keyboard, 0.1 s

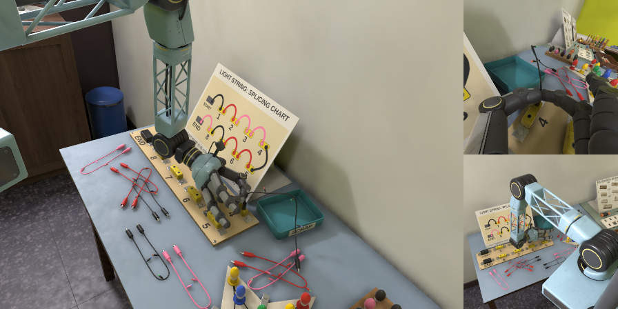R 95 676 679, 81 29 -51, -48 -17 -86, 0, tips 0 -10 159, 30 94 177, 0 7 162, -30 95 176. Base. Camera 751, 5 61 79, 100 -9 0

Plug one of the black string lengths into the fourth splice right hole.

> thumb 0 -10 5 index 0 12 -6 middle 0 14 9 ring 0 10 -6
